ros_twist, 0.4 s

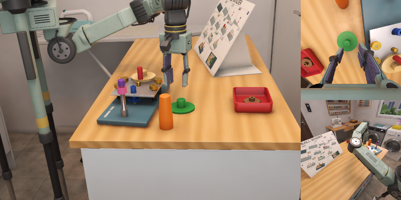R 556 -446 94, -1 0 -100, -74 67 1, 42. Base. Camera 253 -1427 473, 20 90 -40, 97 -24 -6

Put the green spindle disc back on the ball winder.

twist: {linear: {x: 0.013, y: -0.024, z: -0.061}, angular: {x: 0.00, y: 0.00, z: 0.00}}
gripper: {position: 0.042}
cmd_vel: {linear: {x: 0.000, y: 0.000}, angular: {z: 0.000}}
